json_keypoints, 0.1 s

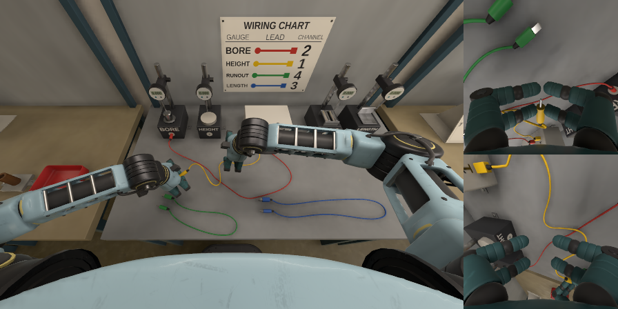R 448 7 114, 35 26 -90, -93 6 -35, 29, tips 19 -22 109, 19 23 109, -19 22 109, -19 -23 110. L 375 193 60, 34 -8 -94, 77 60 23, 2, tips 19 11 106, 19 -8 104, -19 -12 106, -19 12 106. Base. Head 0 57. Camera 123 1 618, 54 0 -84, 0 -100 0
{"right": {"points": [405.5, -24.6, 221.7, 470.7, 5.6, 122.6, 425.1, 8.5, 105.4], "thumb": [18.6, -22.4, 109.3], "index": [18.6, 22.6, 109.2], "middle": [-18.6, 22.4, 109.2], "ring": [-18.6, -22.8, 109.6]}, "left": {"points": [334.1, 202.9, 172.2, 383.3, 200.0, 62.3, 366.1, 186.5, 57.2], "thumb": [18.6, 10.8, 106.1], "index": [18.6, -7.8, 104.3], "middle": [-18.6, -12.0, 106.5], "ring": [-18.6, 12.0, 106.4]}, "base": [0.0, 0.0, 0.000], "head": [-0.002, 0.999]}

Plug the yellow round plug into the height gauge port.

{"right": {"points": [421.1, -45.9, 222.7, 475.8, 4.5, 125.5, 435.0, -13.6, 105.4], "index": [18.6, 22.1, 109.1], "middle": [-18.6, 22.9, 109.1], "ring": [-18.6, -22.8, 109.7]}, "left": {"points": [363.7, 146.6, 178.6, 395.2, 121.6, 65.0, 381.5, 104.1, 67.3], "thumb": [18.6, 11.5, 105.5], "index": [18.6, -8.3, 104.4], "middle": [-18.6, -8.3, 104.1], "ring": [-18.6, 8.2, 104.0]}, "head": [-0.004, 0.998]}
